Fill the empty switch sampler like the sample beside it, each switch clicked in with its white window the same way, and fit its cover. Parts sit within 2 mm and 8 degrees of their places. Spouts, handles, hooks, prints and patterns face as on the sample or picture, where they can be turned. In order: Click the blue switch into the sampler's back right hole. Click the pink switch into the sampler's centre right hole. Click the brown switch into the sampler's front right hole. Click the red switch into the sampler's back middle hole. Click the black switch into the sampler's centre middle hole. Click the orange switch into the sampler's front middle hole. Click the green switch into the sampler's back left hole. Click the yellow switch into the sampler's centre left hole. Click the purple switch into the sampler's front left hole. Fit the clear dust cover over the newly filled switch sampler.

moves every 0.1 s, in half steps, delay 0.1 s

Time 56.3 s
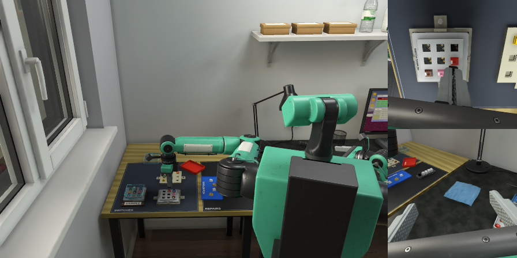C524 R645670546441531575574482565110e714718449 L468716554500600500506500600003e559667561

L496518480500480500500
L499520492
L500512498
hold
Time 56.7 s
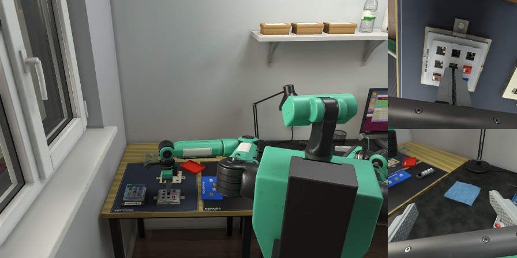C524 R645670546442531575574482565110e714718449 L467720551500600500497500600003e558669561

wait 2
L500504498
L502510498
L500512498
L500510498
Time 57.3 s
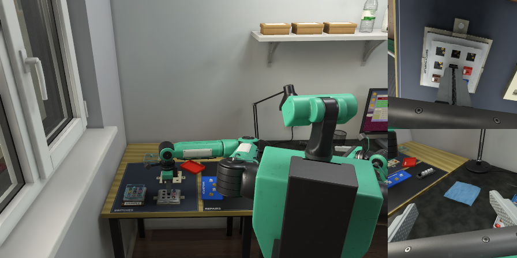C524 R645670546441531575574482565110e714718449 L467721551500600500497500600003e559669560

L500510498
L500508498
hold
hold
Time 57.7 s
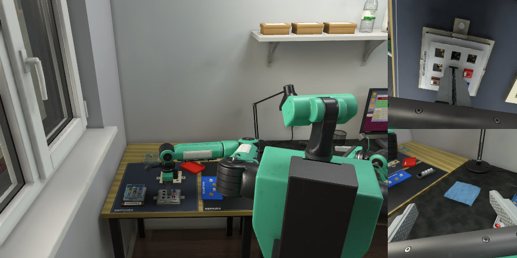C524 R645670546441531575574482565110e714718449 L467723551500600500497500600003e559670560

L500514498
L500522498
L500526498
L500532498
